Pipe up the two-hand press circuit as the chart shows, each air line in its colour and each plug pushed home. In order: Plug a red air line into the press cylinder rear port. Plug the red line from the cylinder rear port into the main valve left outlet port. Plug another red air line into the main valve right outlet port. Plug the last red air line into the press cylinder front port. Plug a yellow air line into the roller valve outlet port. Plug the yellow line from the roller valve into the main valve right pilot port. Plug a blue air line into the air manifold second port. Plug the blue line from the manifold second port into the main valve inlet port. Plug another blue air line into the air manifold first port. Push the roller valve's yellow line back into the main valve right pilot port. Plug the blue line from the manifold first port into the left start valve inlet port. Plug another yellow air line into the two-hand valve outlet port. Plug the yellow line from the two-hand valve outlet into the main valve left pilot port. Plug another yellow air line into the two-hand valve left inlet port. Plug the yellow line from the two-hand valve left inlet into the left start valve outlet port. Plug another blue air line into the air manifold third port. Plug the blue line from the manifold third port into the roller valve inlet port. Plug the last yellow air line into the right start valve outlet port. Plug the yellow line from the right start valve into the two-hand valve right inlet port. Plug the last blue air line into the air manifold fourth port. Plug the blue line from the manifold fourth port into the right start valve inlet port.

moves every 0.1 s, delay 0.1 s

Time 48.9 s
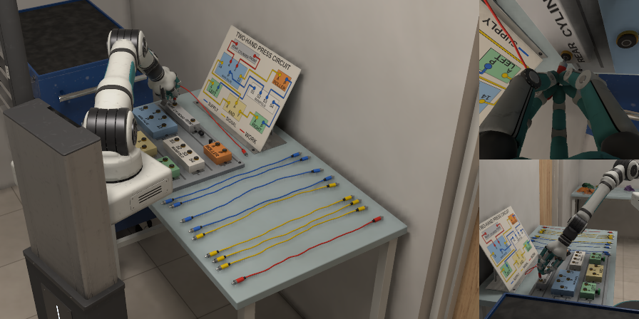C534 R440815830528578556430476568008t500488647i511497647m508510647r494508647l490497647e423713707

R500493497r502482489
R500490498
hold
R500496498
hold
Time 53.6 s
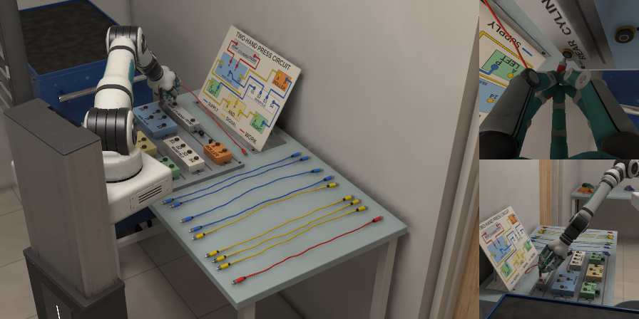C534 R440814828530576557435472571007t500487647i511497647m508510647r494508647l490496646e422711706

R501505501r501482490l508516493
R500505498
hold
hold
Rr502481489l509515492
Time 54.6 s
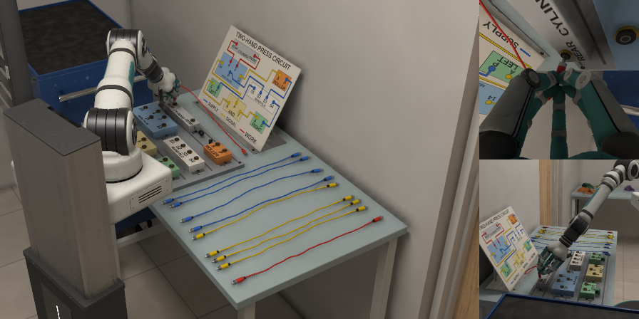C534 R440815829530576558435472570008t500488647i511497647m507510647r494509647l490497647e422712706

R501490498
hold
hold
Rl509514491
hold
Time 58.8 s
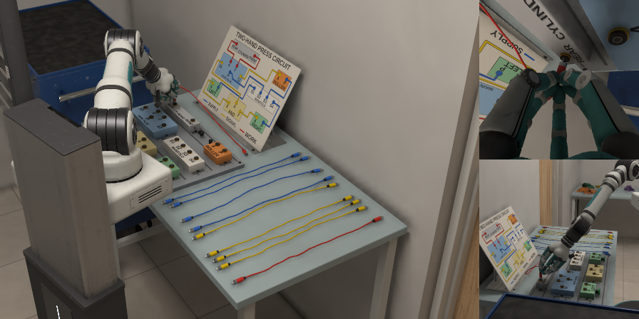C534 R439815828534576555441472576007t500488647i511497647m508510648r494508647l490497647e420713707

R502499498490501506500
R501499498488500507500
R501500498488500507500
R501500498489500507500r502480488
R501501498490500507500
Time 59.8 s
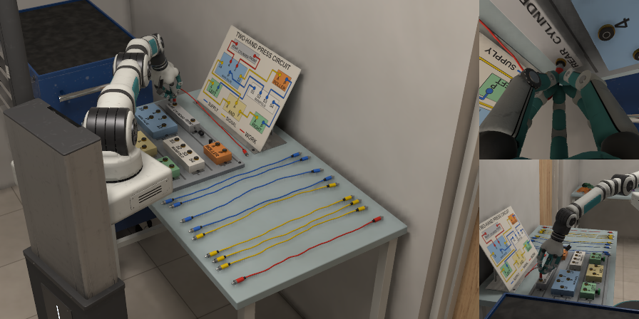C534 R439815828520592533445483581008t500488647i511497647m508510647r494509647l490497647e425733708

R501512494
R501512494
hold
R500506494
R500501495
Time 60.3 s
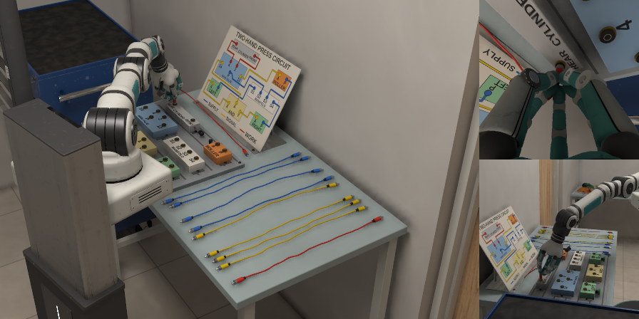C534 R439816828520592534445482581008t500488647i511497647m508510647r494509646l490497647e425734708

R500498495r502479488
R500496496
R500495497
hold
hold
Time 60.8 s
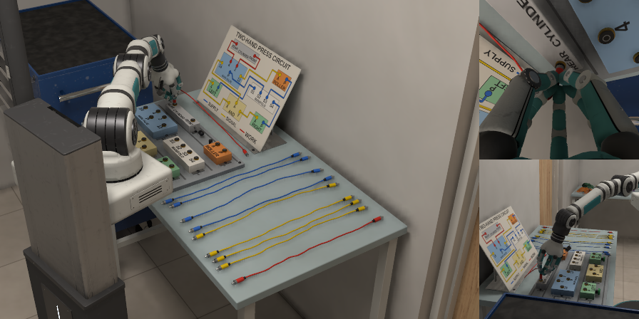C534 R439816828520593532445483582008t500488647i511497647m508510647r494508647l490497647e425733708

Rt500501499i500500499m499499499r502480488l507514491
R500497497t500498499i503499499m501502499r500483489l503513492
R500498497t500494499i506498499m503504499r497487489l498512492
Rt500491500i509497500m505507500r494491491l494511493
Rt500492500i509497501m505507500r493494492l492510494
Rr494495493l493510495
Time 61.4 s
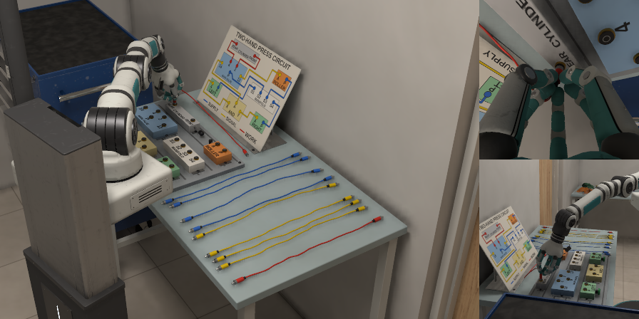C534 R439817828520593532445484582018t500481647i517495646m510514647r489509644l485496644e425734708

R500495496i503499500r495496495l494509497
R499494496r495496497l495508498
R498494495r497498499l496507500
R498496495r498499501
R498496495r499501502l498505501
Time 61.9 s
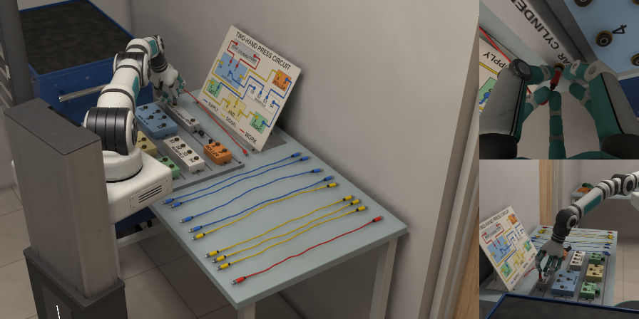C534 R439816827520593532445483582026t500478647i521493646m513518647r485511641l477499643e424729708

Rr500503503l500502502
Rr498502503l500504502
R499500497r500504503l501503501
R499500497r501504503l501501501
Rl502498501
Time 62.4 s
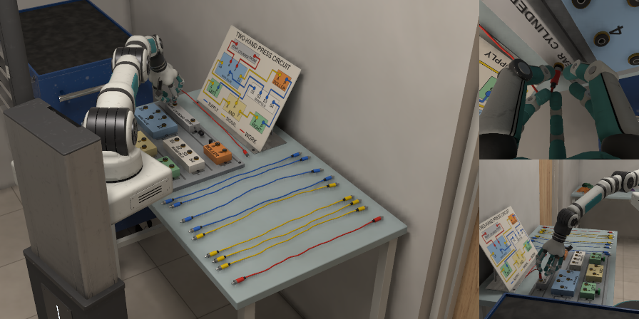C534 R438816827520592532445483582028t500478647i521493646m513518647r484515645l475503645e424728708

R501500499t500496500i504499500m502503500r500506501l499492501
R503500501t500494500i506498500m504505500r498507500l496489501
R504500501i506498500l495488501
Rl496493500
Rl499498500
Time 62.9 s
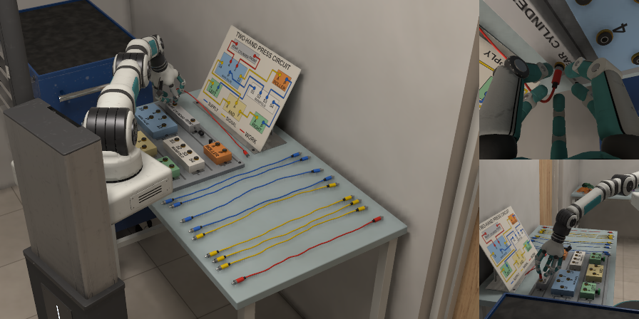C534 R439816828520592532445483582039t500472647i526492646m516522647r484522646l473492647e425733708

R500498497
hold
hold
hold
hold
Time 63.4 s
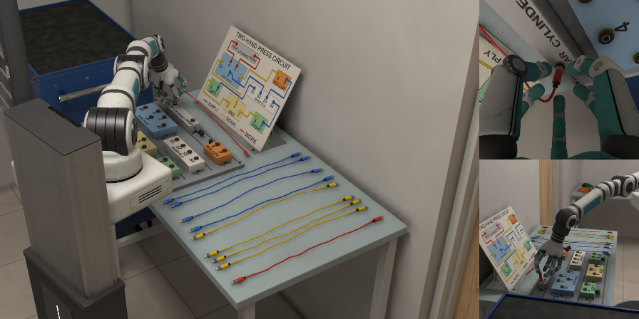C534 R439816828520593532445483582041t500472647i527491646m517523647r483523646l472491647e425734708

hold
R500497497
R500497496
hold
hold
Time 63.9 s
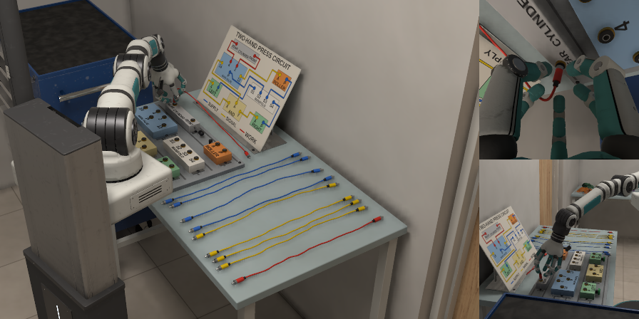C534 R439816828520593532445483582041t500472647i527491646m517523647r483523646l472491647e425732708

hold
hold
hold
hold
hold
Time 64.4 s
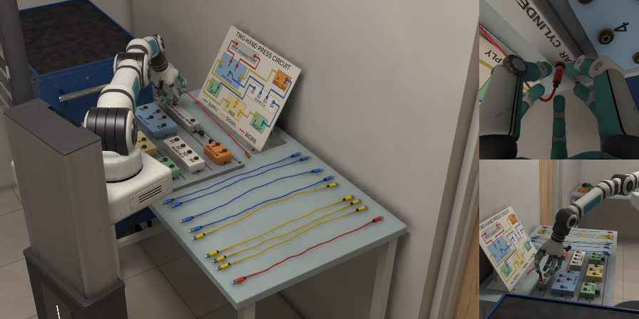C534 R439816828520592532445483582041t500472647i527491646m517523647r483523646l472491647e425732708

hold
hold
hold
hold
hold
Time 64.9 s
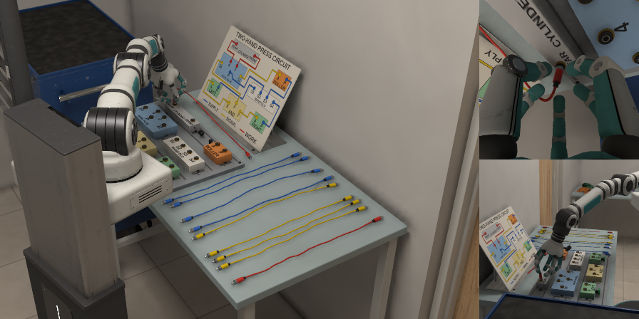C534 R439816828520592532445483582041t500472647i527491646m517523647r483523646l472491647e425732708

hold
hold
hold
hold
hold
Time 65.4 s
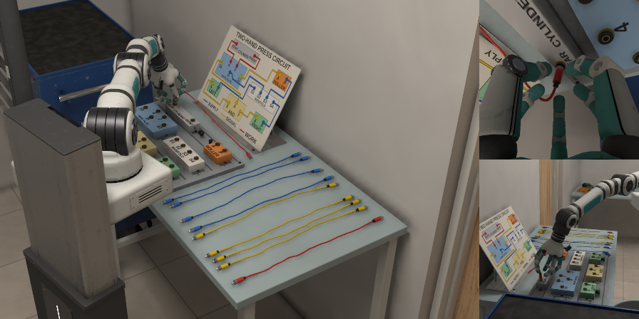C534 R439816828520592532445483582041t500472647i527491646m517523647r483523646l472491647e425732708

R500480497t500502500i499500500m499499500r501499500l502501500
R500461497t500505500i496501500m497496500r503496500l505502500
R500453497
R500456497t500504500i496501500m497496500r503496500l505501500
R500456498t500502499i497501499m498497499r502497499l504501499
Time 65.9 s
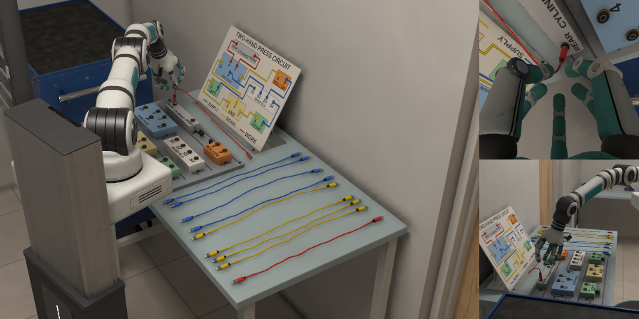C534 R439798828520592533445483582032t500476647i524492646m515520647r486520647l477493647e425717707

R500459497t500508497i489504495m493490495r507491495l511503495
R500474497t500501500i498501500m499499500r501499500l501500500
Rt500503499i495502498m497496498r503496498l505502498
R500499498t500496502i504499503m503504503r497503503l495499503
Rm502503502
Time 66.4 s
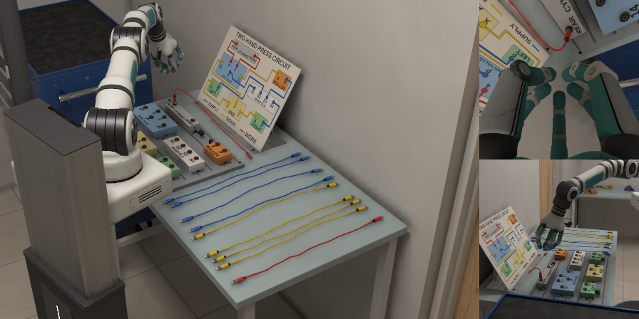C534 R439787828520593532445483582022t500480645i518494645m511515645r489515645l482494645e425711706

Rr498503502l496499502
B500505500
B501514500
B501524500
R498501500 B502532500
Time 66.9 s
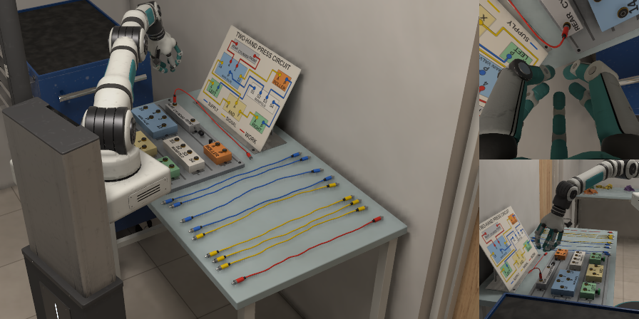C534 R436787831520592532445483582028t500477647i521493647m513518647r487518647l479493647e421712711

B502540500
B502546500
B503551500
B503554500
B503556500
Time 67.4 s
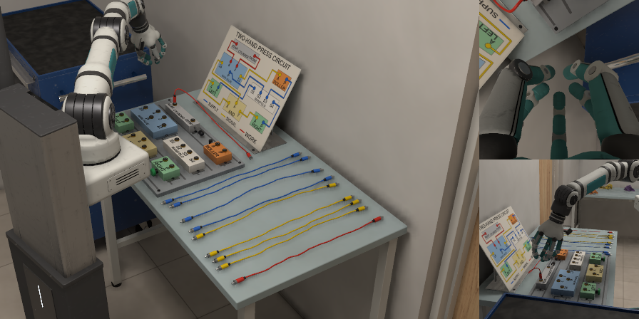C534 R418787851520592532445483582029t500477647i521493647m513518647r487518647l479493647e404712730

B503556500
B503554500
B502550500
B502544500
B502538500
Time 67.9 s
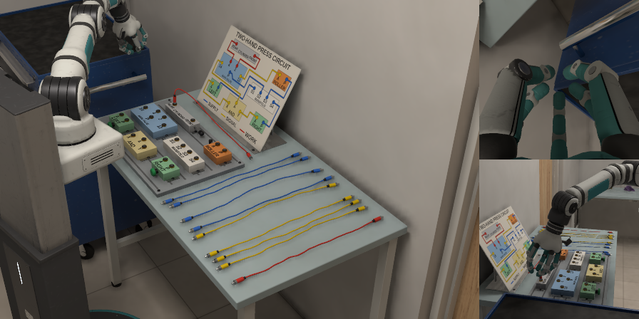C534 R399787873520592532445484582029t500477647i521493647m513518647r487518647l479493647e385711751

B501530500
B501521500
B501512500
hold
hold
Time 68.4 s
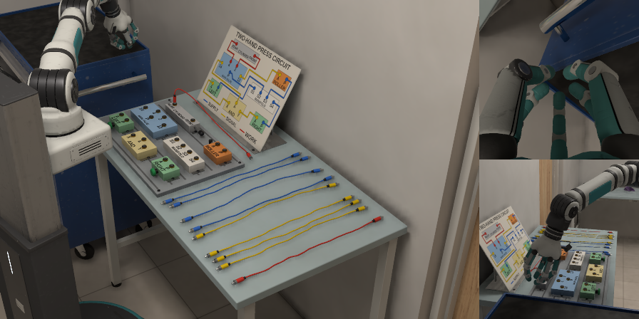C534 R393787881520592532445483582029t500477647i521493647m513518647r487518647l479493647e378711759

hold
hold
hold
hold
hold
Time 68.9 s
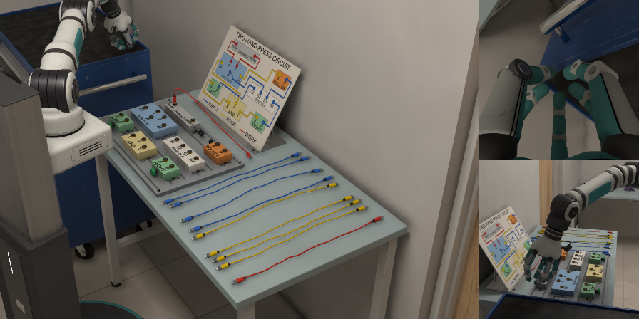C534 R393787880520593532445483582029t500477647i521493647m513518647r487518647l479493647e378711759

hold
R512491486497500499500
R525484473494499497500
R536481463491496495500
R541486457488492494500
R544493455485490493500
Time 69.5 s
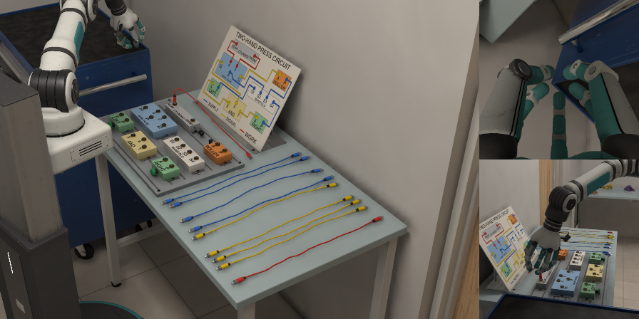C534 R405782868524594524441495580029t500477647i521493647m513518647r487518647l479493647e383695753

R545499455484489493500
R546502454483488493500
R546502454483487494500
R546503454483486495500
R546503454482486495500
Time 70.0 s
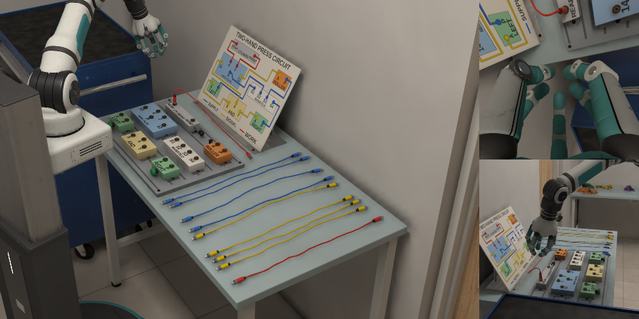C534 R430782843532595502425524561029t500477647i521493647m513518647r487518647l479493647e392686747

R546503454481486496500
R545504454481487497500
R546505454482487499500
R546506454482487500500
R545509455481487501500
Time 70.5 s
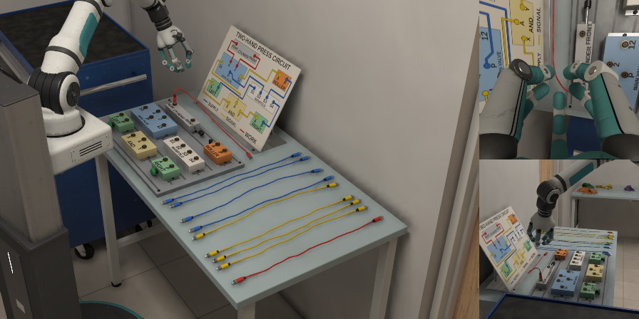C534 R456785818539590480414543527029t500477647i521493647m513518647r487518647l479493647e402684743

R544514456481488502500
R544519457481489503500
R543523457481490504500
R542525458482491505500
R541527459484492505500
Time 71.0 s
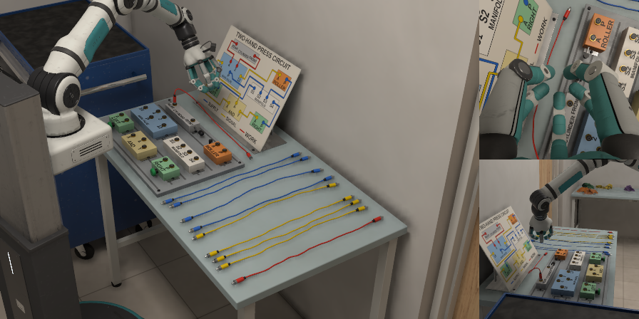C534 R481795793540581457409541492029t500477647i521493647m513518647r487518647l479493647e415693743

R539533462485492506500
R534539465486493507500
R527541472488494506500
R521538478491495504500
R515532484495497502500
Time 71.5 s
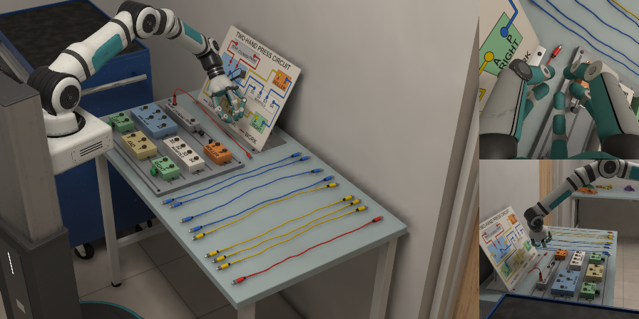C534 R499815775537572442407524471029t500477647i521493647m513518647r487518647l479493647e427714743

R511524488498500501500
R506513493
hold
R500499498
hold
